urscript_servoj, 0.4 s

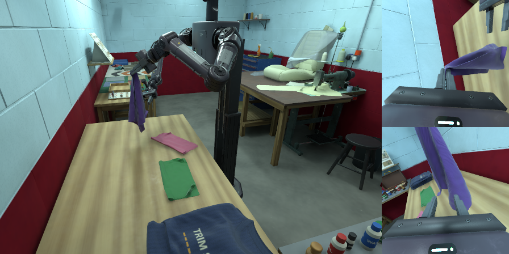R joints 63 59 -118 103 26 15 75, 474 -78 1037, 47 84 -25, 81 -53 -25, 42. L joints 49 40 -39 120 -65 -37 5, 548 32 1256, 65 -50 -56, -45 34 -83, 2. Torso joints 911. Base. Camera 771 1189 1463, -40 -82 -42, -90 44 0
servoj([1.0982, 1.0223, -2.0679, 1.7991, 0.4476, 0.2535, 1.3064]) # right
rq_move(158) # right
servoj([0.8581, 0.6912, -0.6836, 2.0961, -1.1287, -0.6380, 0.0910]) # left
rq_move(251) # left
set_torso([0.911])
set_base([0.000, 0.000, 0.0000])

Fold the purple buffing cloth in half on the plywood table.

servoj([1.1072, 0.9491, -2.0738, 1.7119, 0.4455, 0.3925, 1.4052]) # right
servoj([0.8574, 0.6921, -0.6837, 2.0984, -1.1285, -0.6384, 0.0903]) # left
rq_move(255) # left
set_base([0.000, 0.000, -0.0001])
